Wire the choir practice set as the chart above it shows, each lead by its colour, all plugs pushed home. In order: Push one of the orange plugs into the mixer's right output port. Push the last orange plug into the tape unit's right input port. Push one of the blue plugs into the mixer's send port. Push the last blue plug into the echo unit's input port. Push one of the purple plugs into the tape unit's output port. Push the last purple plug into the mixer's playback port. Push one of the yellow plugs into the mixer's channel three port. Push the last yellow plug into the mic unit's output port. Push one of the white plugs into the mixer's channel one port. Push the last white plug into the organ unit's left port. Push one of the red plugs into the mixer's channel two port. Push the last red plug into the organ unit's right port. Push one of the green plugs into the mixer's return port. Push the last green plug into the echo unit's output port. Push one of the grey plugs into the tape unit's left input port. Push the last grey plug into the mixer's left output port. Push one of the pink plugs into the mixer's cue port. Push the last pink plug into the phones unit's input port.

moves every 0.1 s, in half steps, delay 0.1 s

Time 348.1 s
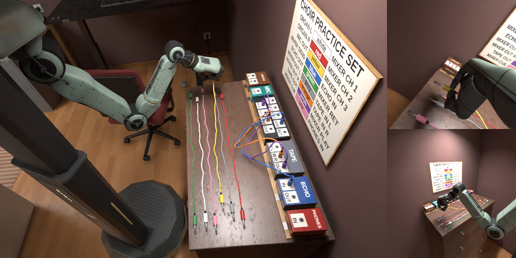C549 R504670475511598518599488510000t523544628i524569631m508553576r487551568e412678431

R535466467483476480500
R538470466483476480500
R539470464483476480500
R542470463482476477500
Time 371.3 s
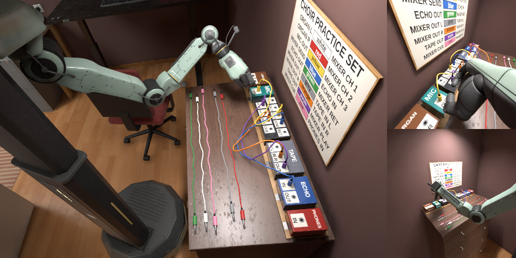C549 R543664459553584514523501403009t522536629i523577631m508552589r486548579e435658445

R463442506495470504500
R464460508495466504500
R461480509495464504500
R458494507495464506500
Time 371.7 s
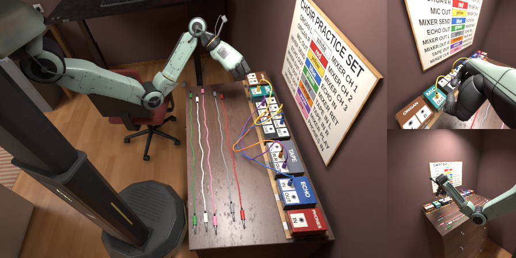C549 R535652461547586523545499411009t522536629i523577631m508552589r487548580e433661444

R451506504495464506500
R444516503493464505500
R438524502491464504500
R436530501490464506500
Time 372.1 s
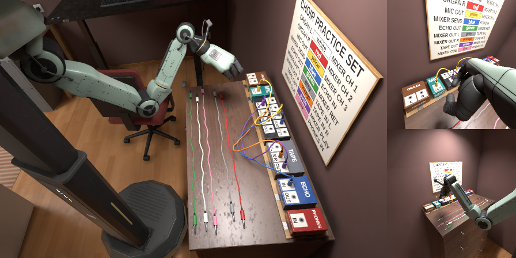C549 R523655462536589529568497427009t522536629i523577631m508552589r487548580e426668439

R437534499492466507500
R437536496493466505500
R437538496493464505500
R438540497493464505500
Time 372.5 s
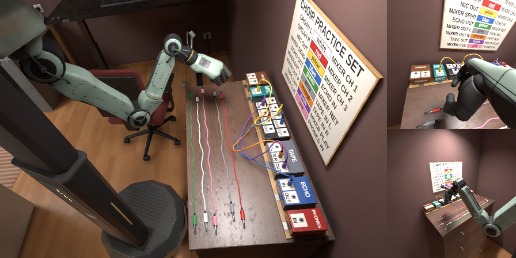C549 R508662462524592531585495448009t522536629i523577631m508552589r487548580e415676433

R441540496493464505500
R444540495493464505500
R448540496493464505500
R450542496493464505500
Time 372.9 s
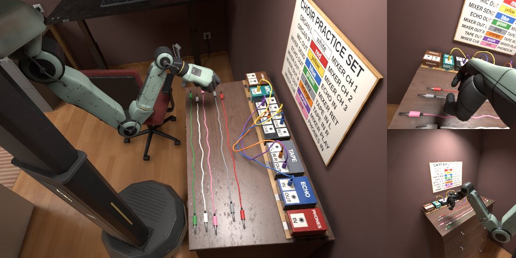C549 R494671461513594530596496474009t522536629i523577631m508552589r487548580e403682425

R451550495493466505500
R454560497493468505500
R470564498495476502500
R483558498497486501500
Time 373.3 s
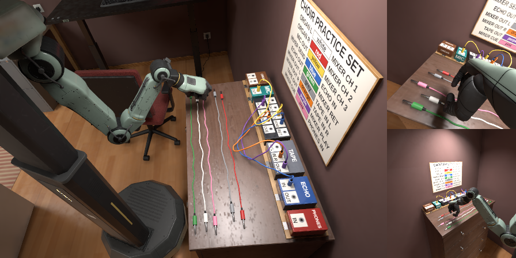C549 R483683460502596526600498500009t522536629i523577631m508552589r487548580e392686419

R493536501
hold
hold
hold
R498506512t500503500i500497500
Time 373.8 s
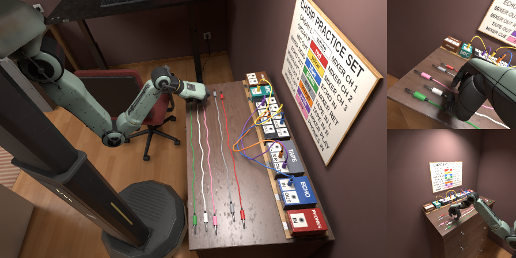C549 R482690460501597526600498504009t522536629i523577631m508552589r487548580e386687417

R498514526t500502499i500498499
R498522530500502500500t500507497i501493497m500500497r500500497
R498526526t500501500i500499500m500500501r500500501
R498526512t500501500i500497500m499500500r500500499
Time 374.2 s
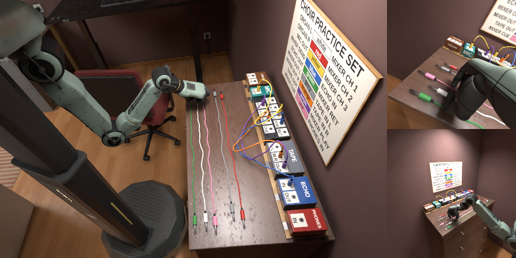C549 R482693464501597526600498503004t522539628i524574629m508552588r487548579e385687417

R499522502t501505498i501494498m500500497r500501498
R500514500t500499501i500501501m500500501r500500501
R500510500
R500510500t499496502i499504502
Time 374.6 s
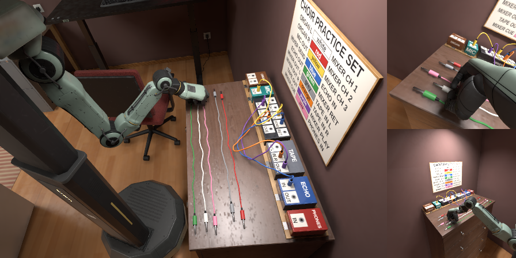C549 R482697466501597526600498503000t523542627i525570629m508552587r487549578e383688417

Rt500498501
hold
hold
hold
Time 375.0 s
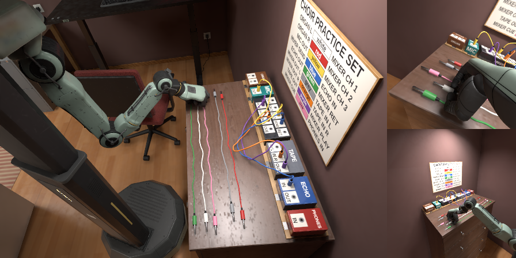C549 R482698466501597526600498503005t522539629i524574631m508552590r487548580e382688416

hold
hold
Rt500505500i501496500
Rt500506500i501495500
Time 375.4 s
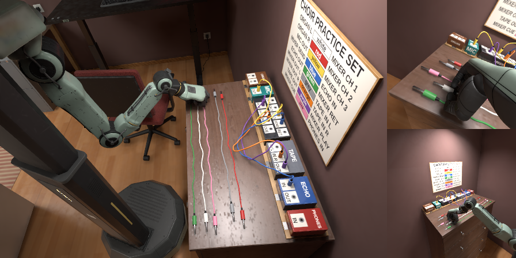C549 R482698466501597526600498503005t522539629i524574631m508552590r487548580e382688416

Ri501495500
Rt500500499i500499499
Rt501507496i501492496m500500498r500500498
Rt502516491i503485491m500499496r500500496
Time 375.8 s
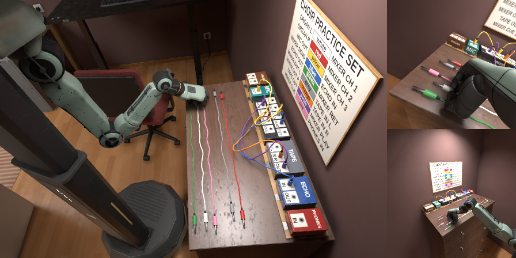C549 R481698466501597526600498503000t522542629i525570631m508552590r487548580e382688416

Rt503521488i504481488
Rm500500496r500500496
Ri502481488m500500496r500500497
Rm500500496r500500497
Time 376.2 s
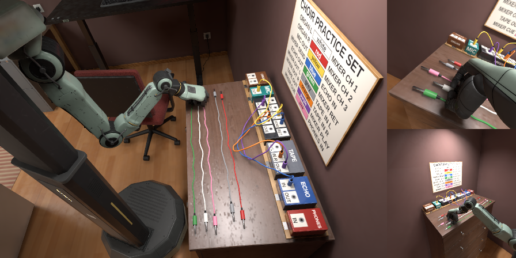C549 R482698466501597526600498503000t522544628i525569630m508551585r487548576e382688416

Rm500500496r500501497
hold
Rm500500496r500501497
hold
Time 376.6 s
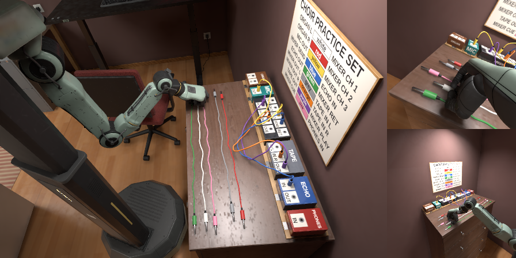C549 R482698466501597526600498503000t522544628i525569630m508552580r487549572e382688416

Rm500501497r500501497
hold
R500494500
R500486500m500502499r500501499
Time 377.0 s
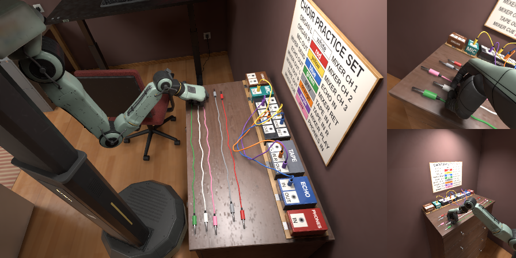C549 R482698466501597526600498503000t522544628i525569630m508553576r487550568e382688416

R497470501498500499500
R496450503495496497500
R493438505489490492500
R487442507481484488500
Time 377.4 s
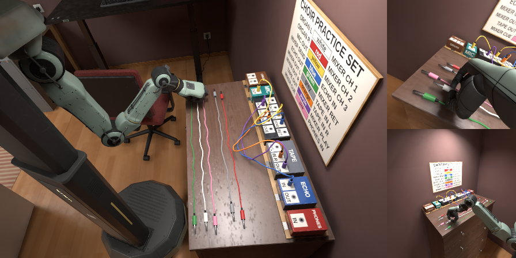C549 R481692466502597524600497504000t522544628i525569630m508554575r487551567e385687418

R483450511477478484500
R483462511475478483500
R481472510474478484500
R481476510475478483500
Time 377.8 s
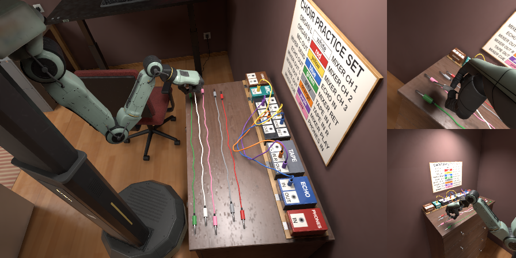C549 R478681467512599509597487519000t522544628i525569630m508554575r487551567e388687421

R483480511475478483500
R483484511475480483500
R483486511475480483500
R484484510475478483500
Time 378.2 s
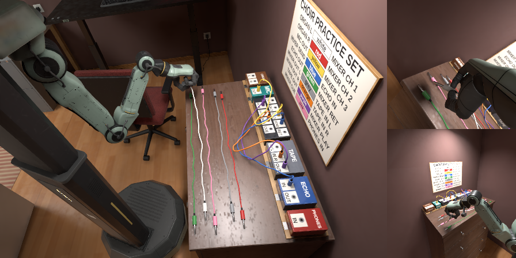C549 R475676469525597493590479538000t522544628i525569630m508554575r487551567e385687422

R484484510475480483500
R484486510475480483500
R486486510475480483500
R486486509473480482500
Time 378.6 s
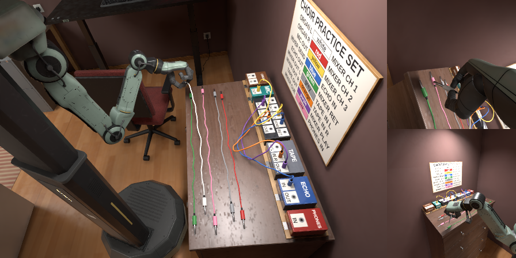C549 R472672471540589480579477556000t522544628i525569630m508554575r487551567e382687421

R489484508474482480500
R494482508476482481500
R496480507475480483500
R502478505474482480500
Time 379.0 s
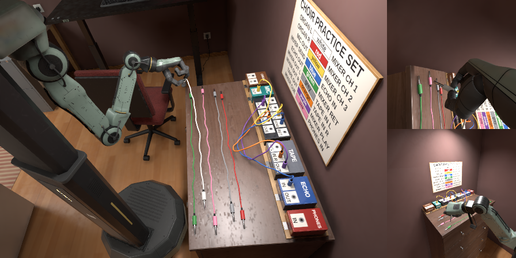C549 R470668472557577470567479571000t522544628i525569630m508554575r487551567e378688420

R510476503475482478500
R521472499474482480500
R533466493476482481500
R548462489477482479500
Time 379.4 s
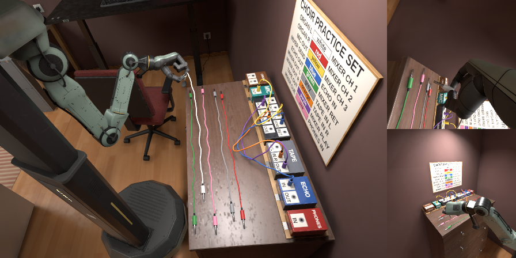C549 R473662473572560466553485584000t523544628i525569630m508554575r487551567e377688419

R561456487479484480500
R570452482482486482500
R579454478486486484500
R587454476488486485500
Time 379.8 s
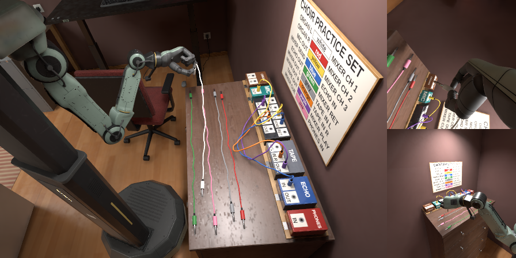C549 R487651470584543467540492591000t523544628i525569630m508554575r487551567e383687422

R593456474490488486500
R594460470491490486500
R594464470493490487500
R596468471492488489500
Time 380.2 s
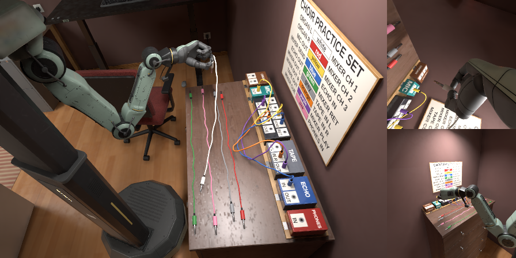C549 R507641464591531472531497595000t523544628i525569630m508554575r487551567e397684425

R600476469493488492500
R601484467497488494500
R601494467498486495500
R600506464498486495500
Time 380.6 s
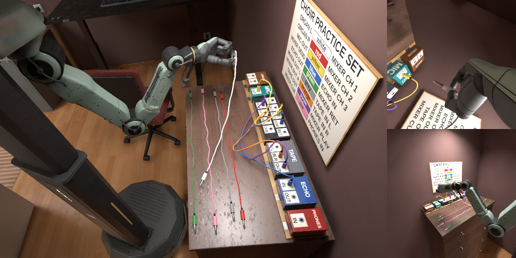C549 R530635458595524479522500598000t523544628i525569630m508554575r487551567e413679423

R594522463500486496500
R587536467501484498500
R579550469500484500500
R570560469502484501500
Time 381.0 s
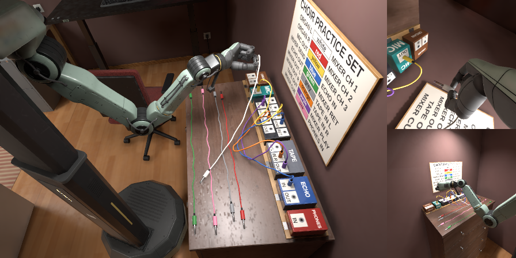C549 R551639450597520489511500599000t523544628i525569630m508554575r487551567e424673418

R561572473503486504500
R552580478503488504500
R538580484501488503500
R521572491501492503500
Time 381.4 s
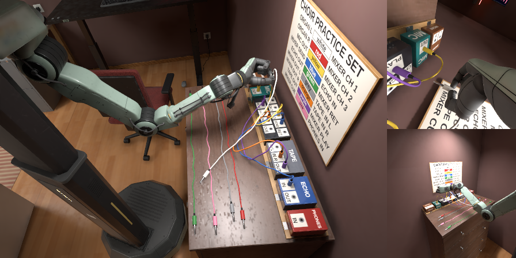C549 R566654444598522499501499600000t523544628i525569630m508554575r487551567e431669413

R509552496
R502524501
hold
hold
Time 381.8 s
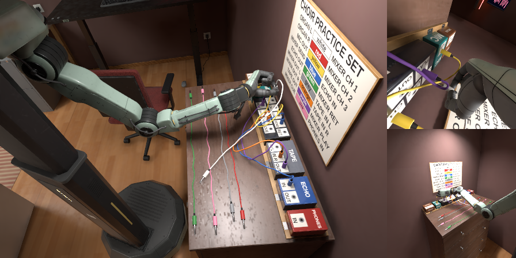C549 R569665443597522503498498600000t523544628i525569630m508554575r487551567e432668411

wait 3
R499500502
hold
R499500502
hold
hold
R497504501500498500500
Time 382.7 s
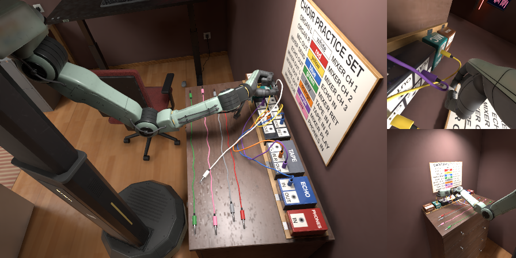C549 R569665443597523503498498600000t523544628i525569630m508554575r487551567e432668411

R497510501
R498516499
R497518501
R497518501
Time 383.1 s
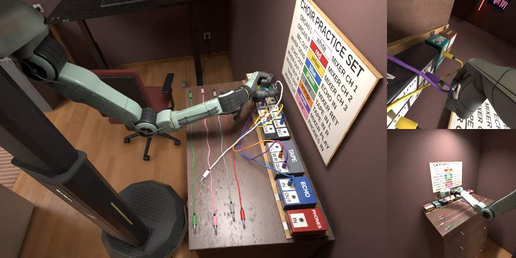C549 R569667443597523503497498600000t523544628i525569630m508554575r487551567e431669411

R499516502
R499514502
R497512501
R497510501
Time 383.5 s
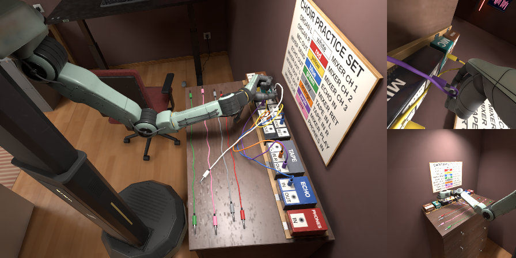C549 R569670443597523503497498600000t522544628i525569630m508554575r487551567e431669411

R499508502
R499504502
R499502502
hold
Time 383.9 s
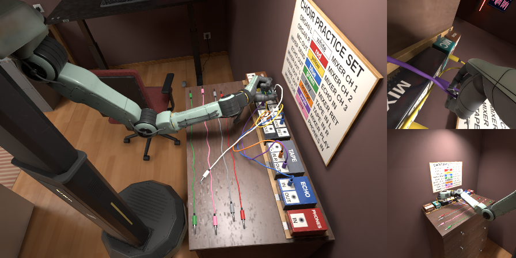C549 R568672443597523503497498600000t522544628i525569630m508554575r487551567e430669411

hold
R499504502
R499508502
R499510502
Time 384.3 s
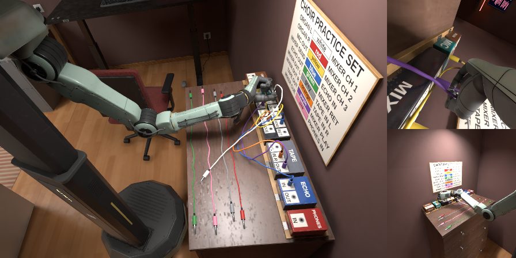C549 R568673443597523503497498600000t522544628i525569630m508554575r487551567e430669411

R500510500
R500512500
R499514502
R499516502
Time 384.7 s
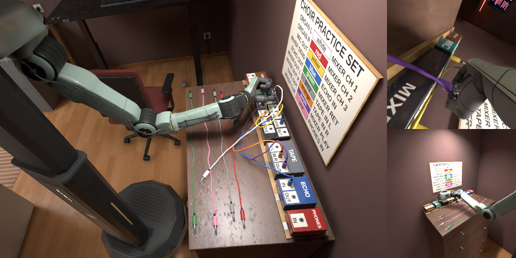C549 R568673443597523504497498600000t522544628i524569630m508554575r487551567e430669411

R500518500
R500518500
R499518502
R499522502
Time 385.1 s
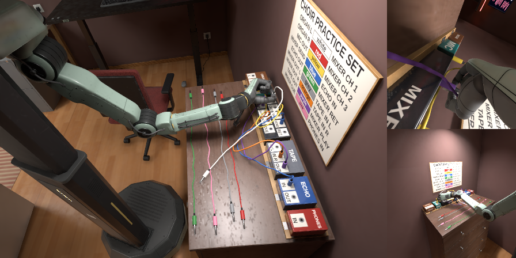C549 R568675443597523504497498600000t521544628i524569630m508554575r487551567e430670411

R501526503
R501528503
R499532502
R499534502
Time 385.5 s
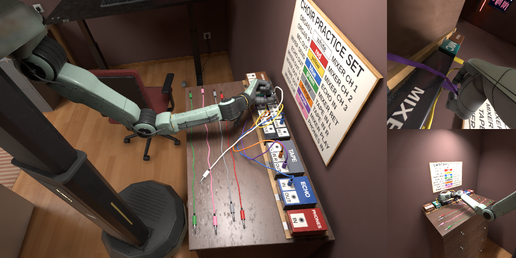C549 R568676443597522504497498600000t520544628i524569631m508554575r487551567e430669411

R501530503
R499526502
R499528502
hold
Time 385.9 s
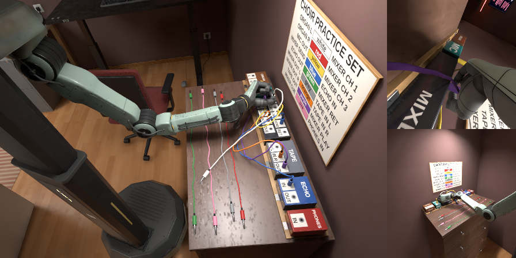C549 R568678443597522504497498600000t520545628i524569631m508554575r487551567e430670411

hold
R499520502i504480488
R499512502t505513493i503486492m500499503r500499503
R499506502t503501498i500498497m500499507r500499506
R499502502t502492501i499506499m500498510r500496509
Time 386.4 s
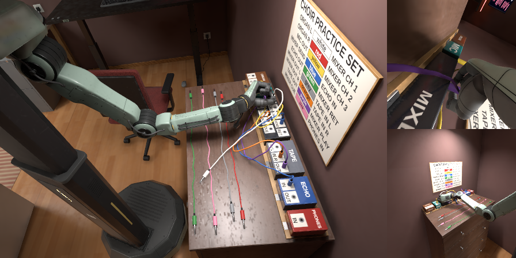C549 R568678443597523504497498600000t520544628i525569631m508554576r487551568e430670411

R501500503t502491502i499508500m500500507r500497508
R500496500t502492502i499508501m500502505r500499506
R498494499t501495501i499505501m500500503
R493490501m500500502
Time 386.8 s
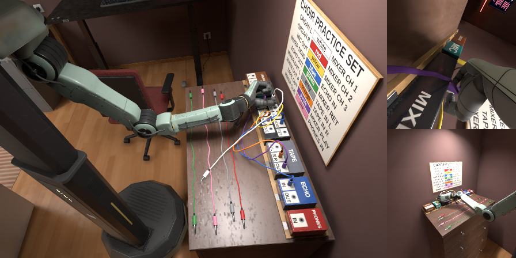C549 R568678443597523504497498600010t522536629i524576630m508553586r487548578e430670411

R484486501m500499502
R478478500t500501499
R469466499t500502499
R462454498i500499500
